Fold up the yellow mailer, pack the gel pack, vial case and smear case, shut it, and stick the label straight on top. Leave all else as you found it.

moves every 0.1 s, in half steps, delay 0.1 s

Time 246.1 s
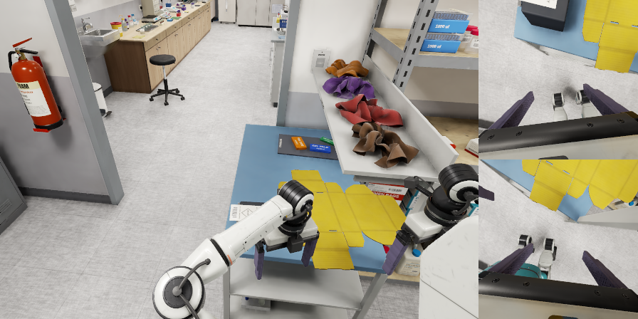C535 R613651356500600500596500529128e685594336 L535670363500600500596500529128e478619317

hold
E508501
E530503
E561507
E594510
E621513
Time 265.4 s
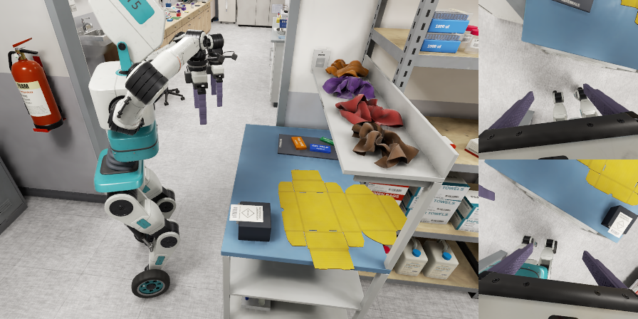C535 R468619490500600500523500403128e446562421 L480638567500600500523500403128e433586628

B516499437
B515499442
B514500447
B513500452
R500500502 L500500502 B511500457
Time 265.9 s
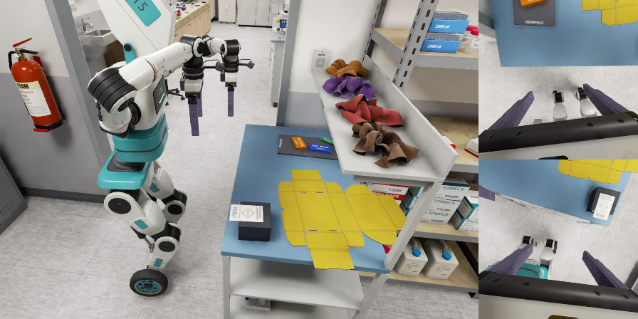C535 R467619470500600500499500400128e426562408 L497638542500600500499500400128e470586610

L500500502 B509499464
B507499470
B506500477
B504500484
R501500504 L501500504 B503500491
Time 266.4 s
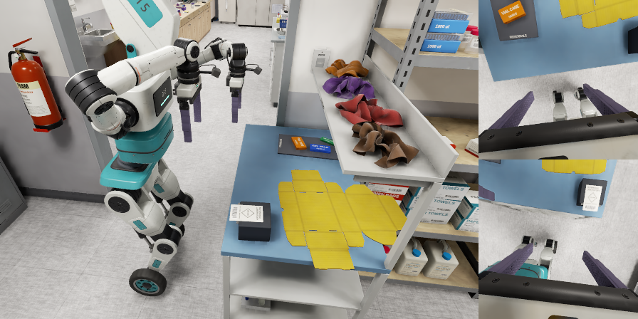C535 R465619462500600500488500401128e418562404 L503638531500600500488500401128e482586602

R500500502 B503500496
B512500500
L500500500 B524500501
B531500500
B525500499
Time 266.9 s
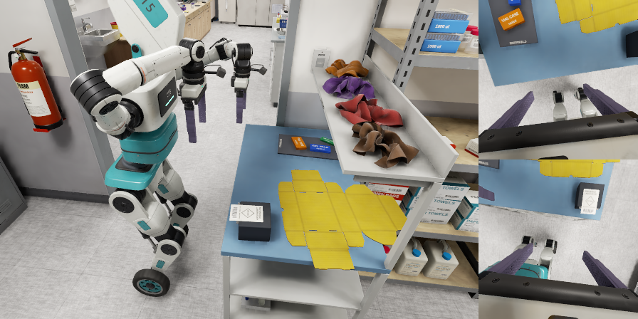C535 R474619461500600500487500401128e426561403 L512638529500600500487500401128e492586600

hold
hold
hold
hold
hold
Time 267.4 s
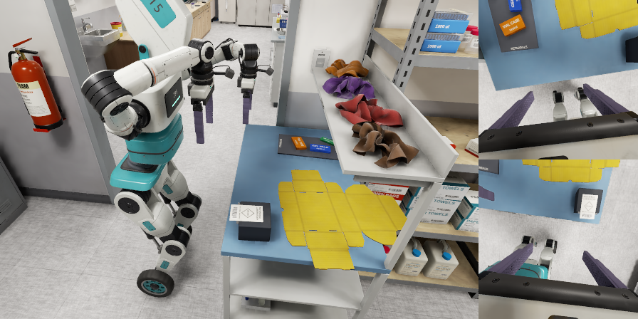C535 R476619460500600500487500401128e429561403 L514638528500600500487500401128e495586599

hold
hold
hold
hold
hold
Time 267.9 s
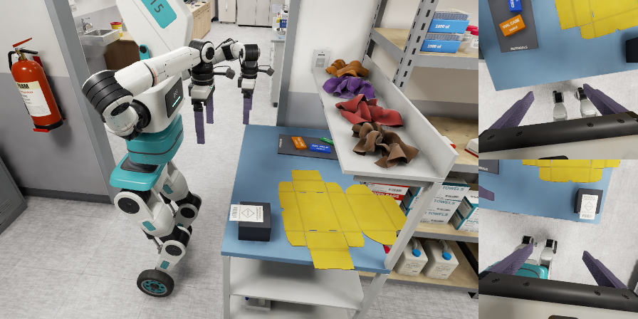C535 R476619460500600500487500401128e428561403 L514638528500600500487500401128e495587599

R503498495502502498500
R510494488503508495500
R517490481507512493500
R525486476510514488500e471512482
R529482467512518486500e462514480
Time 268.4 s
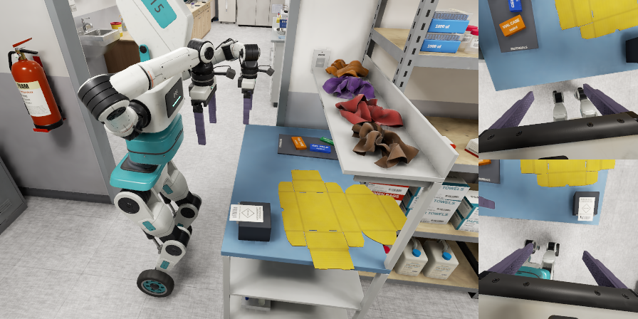C535 R479618457504600504481504402128e427563401 L514638528500600500487500401128e495587599

R532480459514522484500e459522474
R537478452517526481500e457532470
R540476443519528479500e454540467
R540476435523530478500e452546467
R542478429525532476500e452556467
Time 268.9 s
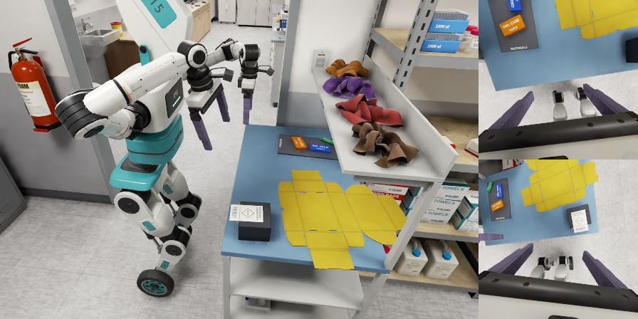C535 R490611442526595519459528413128e412573391 L514638528500600500487500401128e495586599

R543482423527532476500e456568466
R542486421531532477500e461578468
R544492418533532477500e467582473
R547502422535530476500e478590477
R549512428535528478500e493598481
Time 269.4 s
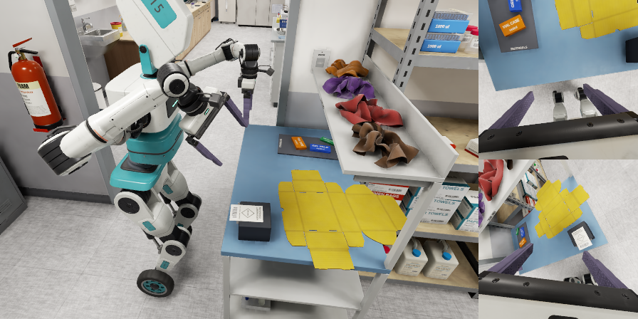C535 R502608420554577534447562442128e403595383 L514638528500600500487500401128e495587599

R555522437535524480500
R562532446534520483500e521608493
R570552453528516487500e533604501
R577574462515510492500e552592508
R578598468502504498500e559578513
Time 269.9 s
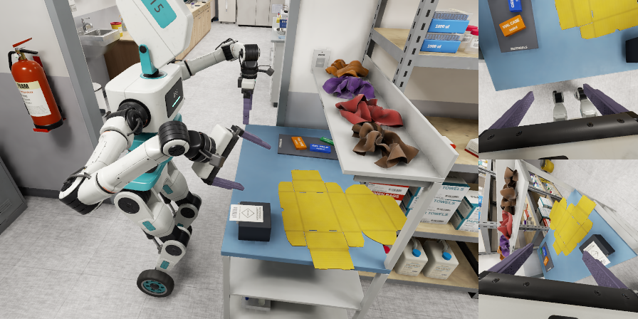C535 R517618406570558542450581471128e407619381 L514638528500600500487500401128e495587599

R578606482490496502500e566564518
R577610500483492505500e572548521
R576608521479488507500
R575600537475482506500
R572590547468478505500
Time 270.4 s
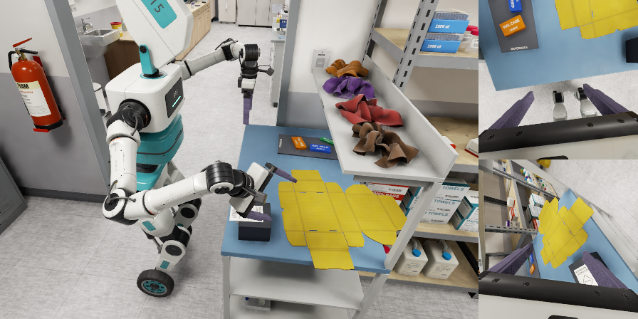C535 R539647407564565541450576458128e427636387 L514638528500600500487500401128e495586599

R569576552464478506500e580504534
R565564555462476506500e578490534
R559550554462476504500e575488537
R554538550460476502500e569484540
R549526543458476501500e563478539
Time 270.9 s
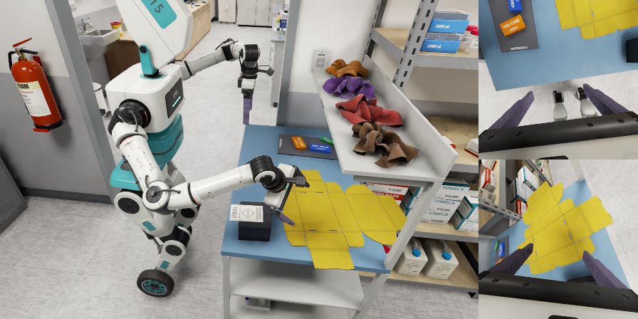C535 R559666423551581528463550422128e453636400 L514638528500600500487500401128e495586599

R546514535459476498500e556476538
R541506530461478498500e552472536
R536498525464482500500e544468534
R533492517465484499500
R528488512469486497500
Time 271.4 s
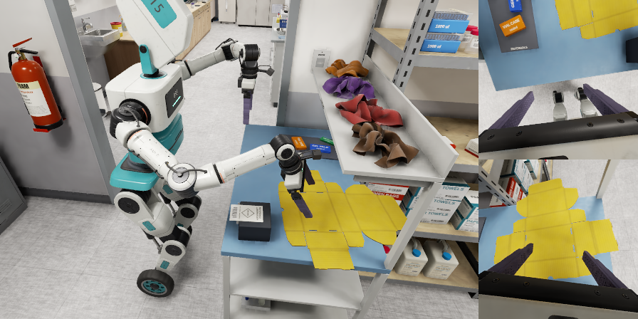C535 R570667431548588506481518404128e467628410 L514638528500600500487500401128e495586599

R524488508475488496500
R519488507479492497500
R515488504486494498500e514480512
R509492503492496499500
R504496499496498499500
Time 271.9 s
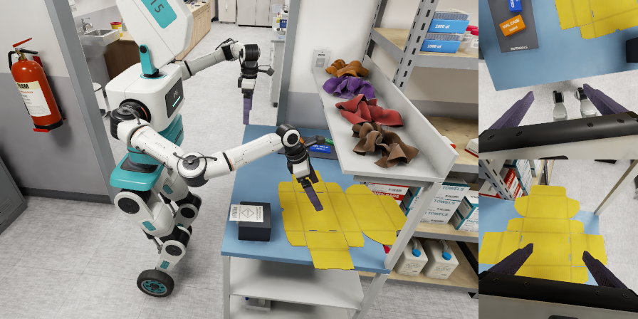C535 R575664433550587495488501401128e472623414 L514638528500600500487500401128e495587599

hold
hold
hold
L506502499498500500500
L524508496495502497500
L546518497491504493500e509534507
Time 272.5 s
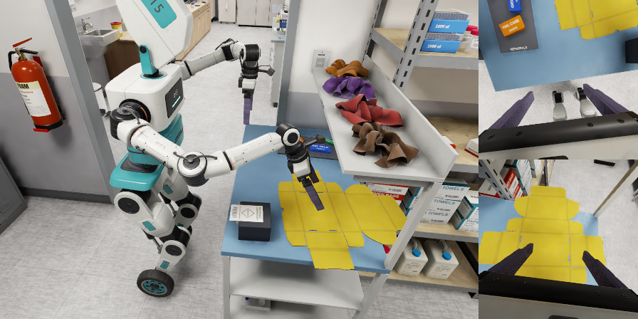C535 R575664433550586494489500401128e472623414 L515638528500600499487499401128e495587599

L567530502487504492500e514556510
L588542508486504490500e511568517
L604552520486504486500e509574517
L611566537489502483500e503582522
Re500500500 L612578559495498483500e496586527
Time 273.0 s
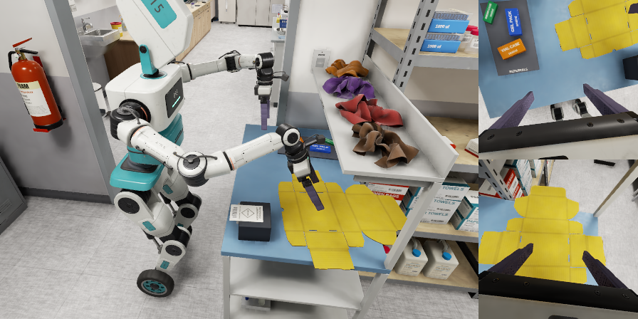C535 R575664433550586494489500401128e472623414 L541651532511598486482488402128e498606604

L605588579500498484500e490588526
L593592593506498485500e484580527
L574592600510496486500e482570525
L555582595513496490500e481558521
L537566579511496492500e483542519
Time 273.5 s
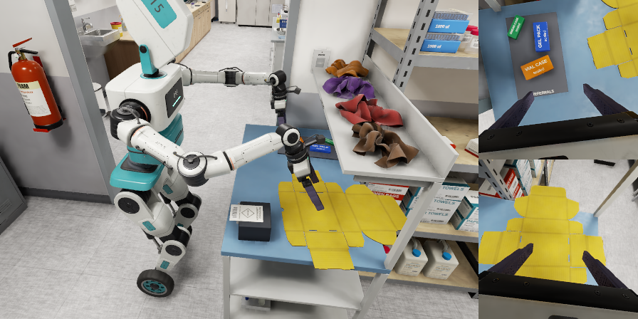C535 R575665433550586494489500401128e472623414 L563673554521597491484494402128e495624609

L521544555509498495500e488528512
L509520529e493518505
Le498508500
L500500500
hold
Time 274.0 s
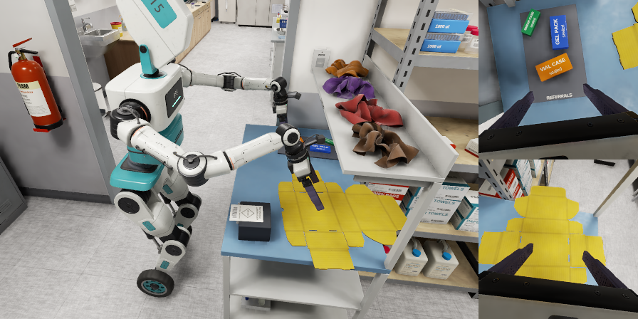C535 R575664433550586494489500401128e472623414 L567681564524597496485500401128e492631612

hold
L498536486500500500474
L498570476502502500472
L499570482
L499548492500500500500
L498522498
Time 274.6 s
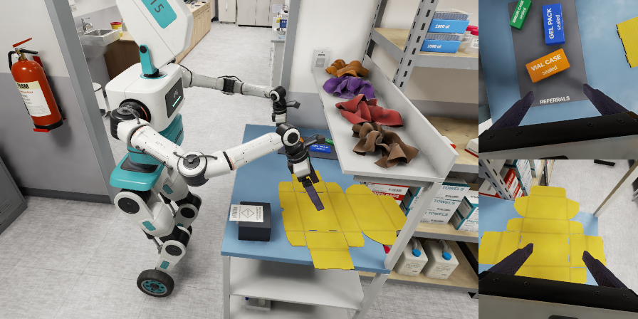C535 R575665433550586494489500401128e472623414 L566693561524597497484501401117e492635609

L499512506
L502512512
L503512520
L508512535500498502500
L509512545
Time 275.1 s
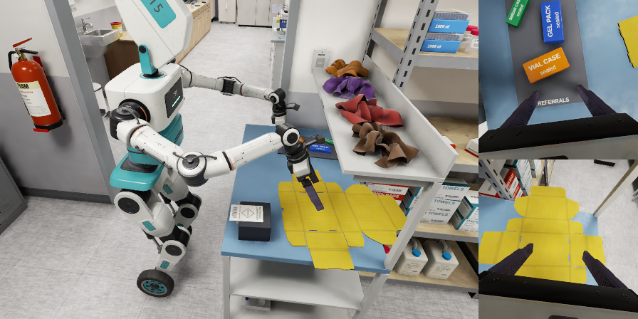C535 R575664433550586495489500401128e472623414 L567694562524597496483500401099e491636610

L509512547500496502500
L511512547
L512512549
L509512547500496502500
L510512549
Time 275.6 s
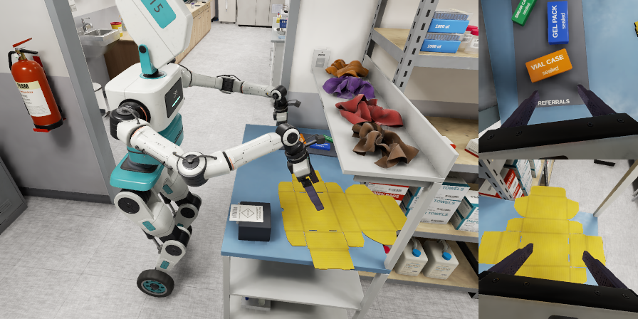C535 R575664433550586495489500401128e472623414 L570694572524597496485500401100e489634614

L509512547500496500500
L506512538
L504506526500498502497
L504474510
L504440485500500498483
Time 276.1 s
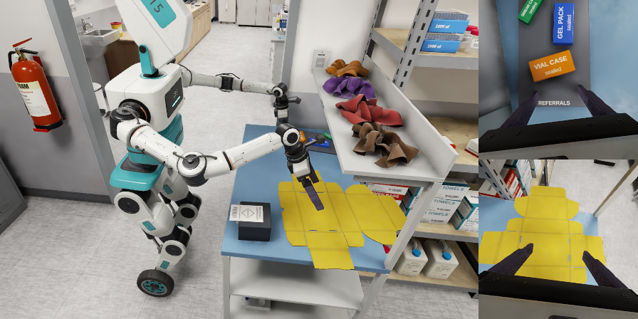C535 R575664433550586495489500401128e472623414 L572694580524597496486500401100e488634616

L507448442499504492500
R500502500500500500479 L509484412499506492486
R504516497 L510502397498508490500
R507530495500500500460 L512504395498508488486
R507536495500500500460 L510504395496510488500e516516449
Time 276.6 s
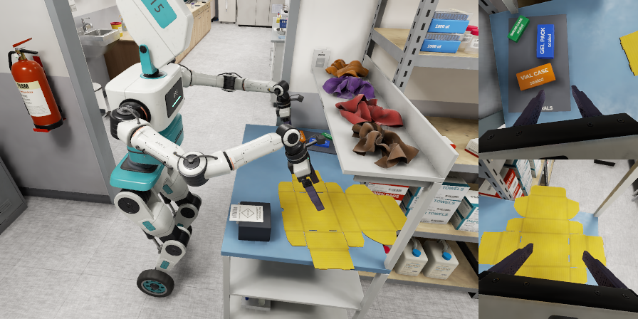C535 R576667432550587494489500401122e472624415 L574686561531595494481500402058e494632607

R508538497500500500460 L510504397496510490486
R508536497500500500475 L510506397496508490500
R507536495500500500472 L512504397496508488487
R507536493 L510502397496510488500
R507536495500500500478 L510504397498510490486
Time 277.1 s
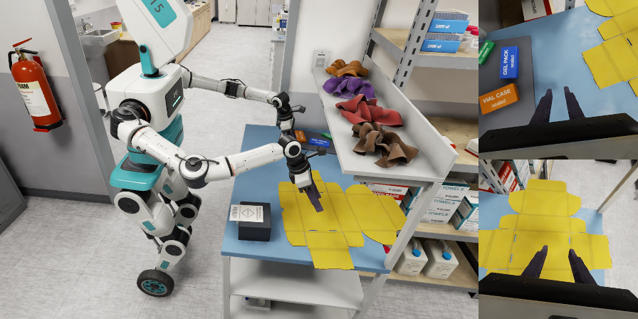C535 R578677431550587495489500401043e472628416 L577687532539591488473499404028e498634591

R508534497 L510504397498508490500
R507536495500500500478 L510504397496508488486
R509534495 L510502397496508488500e498504423
R507532495 L509502403496508490500
R504520497 L505502441497506492500
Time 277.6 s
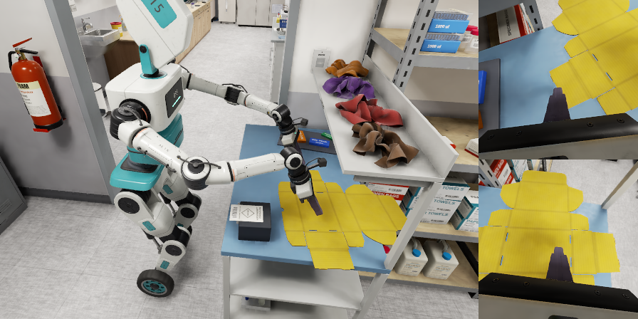C535 R580685430550587495489500401000e473631419 L580688506546587484466500406000e499634573

R502506500 L503500481
hold
hold
R500518500 L500518502
R500534502 L501534504
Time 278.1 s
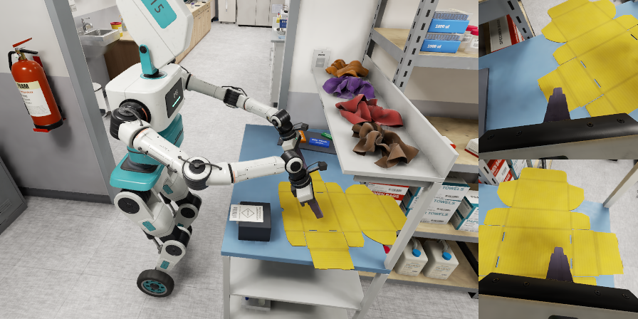C535 R580688429550587495489500401000e473632419 L580688499548586481463500407000e498633568

R501538504 L501538504
R500526500 L500526500
R498514498 L498514500
R498510500 L498512502
R496510511 L492512511503500504500
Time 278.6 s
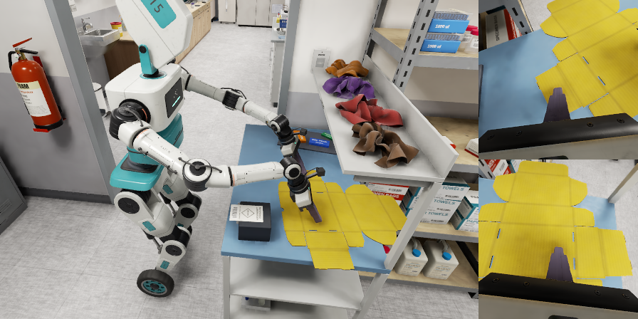C535 R580694430550586495489500401000e473634420 L581694499549585481463500407000e497636568

R492510526499500504500 L482512527503498506500
R483510549501496508500 L469512549503496506500
R478510568 L462512565503494508500
R475510575503496508500 L459512571506494509500
R474510577503494508500 L459512571506494509500e490516562
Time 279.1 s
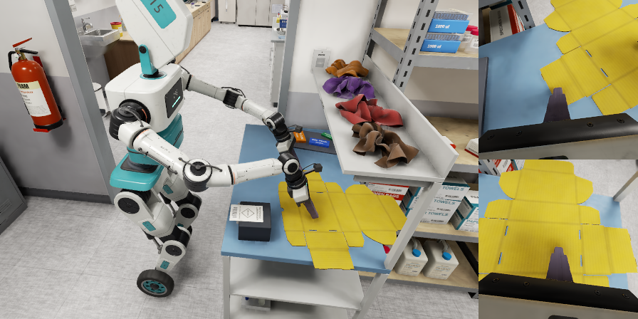C535 R578694436549587494489499401000e473635421 L575694506548586481465499406000e497639578

R473510575503494508500e504512515 L459512571505494509500
R472510577503494508500e505514517 L460506569503494508500
R470510580503494508500 L460506571504494510500
R468510582505494507500 L458506571504494510500
R466510578505494507500 L458506569505494507500
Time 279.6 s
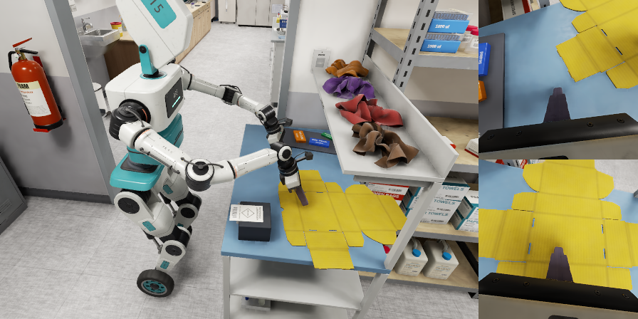C535 R571694456545589495493498400000e474637425 L564695526543589486470500405000e493642600

R462510571504494510500 L455506562503494508500
R457510561 L451506552504494510500
R451510548503496508500 L446506545505494509500
R441510539503496508500 L437506536505496507500
R435510534503496508500 L432506529503496508500
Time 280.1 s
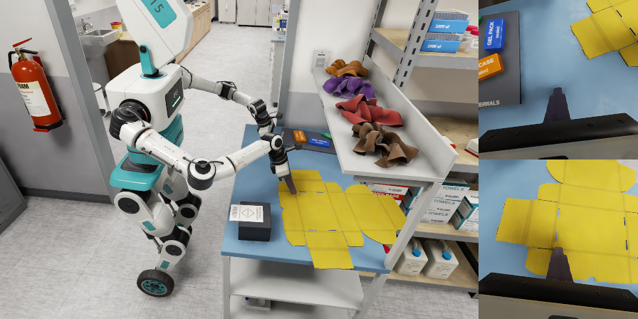C535 R562695469541591497496499400000e475638426 L553695538540591489474500403000e488642611

R439510526501496508500 L439506522504496510500
R453510513501496508500e489514492 L455506513
R473510506 L475506506503498508500
hold
hold
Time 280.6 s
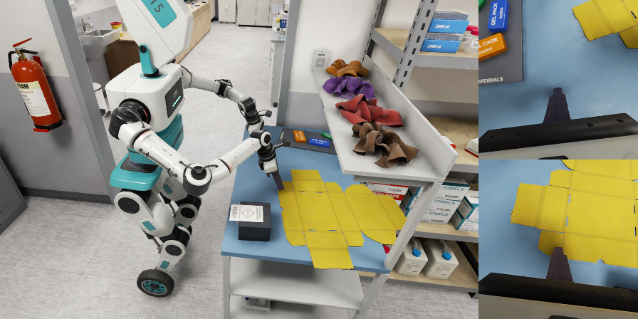C535 R551695474539592499499500400000e471640422 L541695543538592491477500403000e484642617

hold
R493480483501500504510 L499476480501498504510
R496456460501502504512 L507452454499496504514
R507458430502504502500 L521456428498494500500e539496427
R510486411504504501519 L525486411498492500523
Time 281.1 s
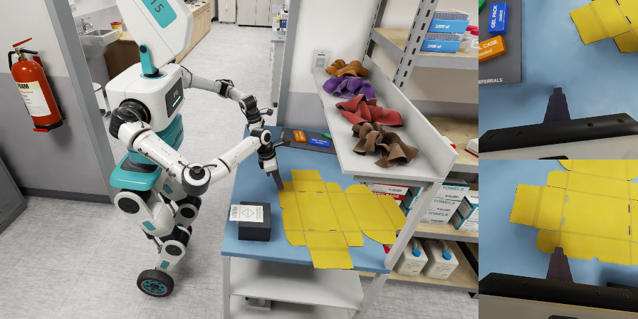C535 R550690470538593499498500400000e471638419 L541690538537593492478500402000e488641612

R511498403504504501500 L527498403496490501500
R509498403502504500508 L529500400496490501515
R509500403502504500500 L529500400496490501500
R509502403502504500508 L529500400496490499510
R511500403502506500500 L529498402496490499500
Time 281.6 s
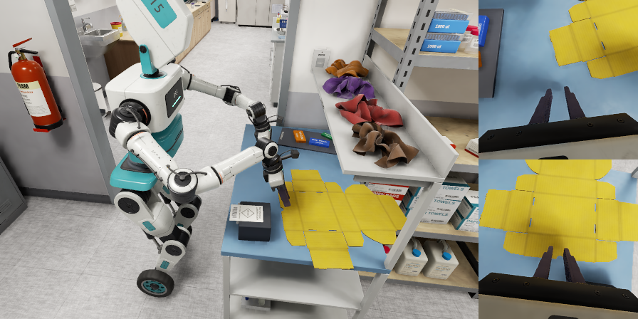C535 R553688445537593501495503400027e463635408 L548689512536593492487497401032e496640586

R509498403502506500508 L527500403496492499508e498486397
R509498403504504499500 L528504405496492499500e488486399
R510500405504504499507 L525510415496492499500
R510506409502504500500 L516526447
R508514420500504500500 L507540479
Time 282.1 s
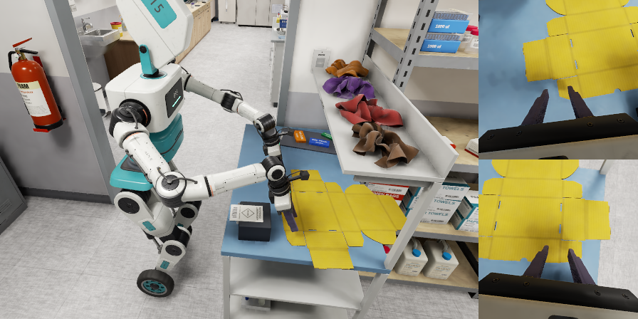C535 R556688418537593503490507401050e457632401 L556690486536593493496494400050e495634557

R505528455 L503530495
R502538488500502498500 L502512498498500498500
R501528506 L501502496
R502510510 L500502490
R500502512 L500504486
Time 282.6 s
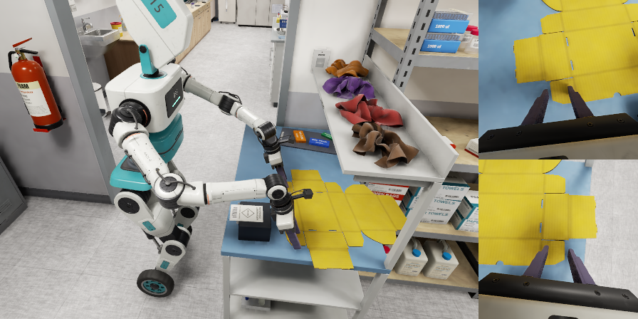C535 R557695407538592502488507401050e456634401 L556695483537593493497493400050e494636553

R500500512 L500504486
hold
L501502492
hold
hold
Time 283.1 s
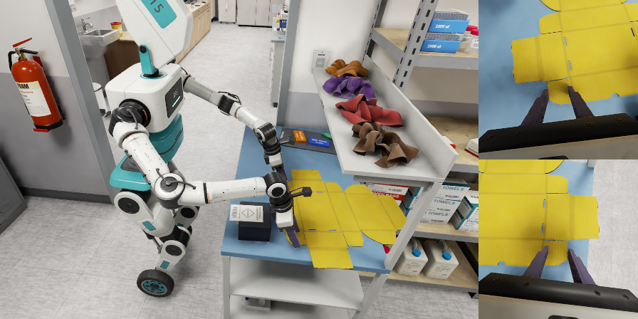C535 R557695409538592502488507401050e456634401 L556695482537593494497494400050e493635551

R500502516 L500502502
R500502528 L500502514
R500500549 L500502536
R496500565 L496502553
R495500572 L495502557498502500500
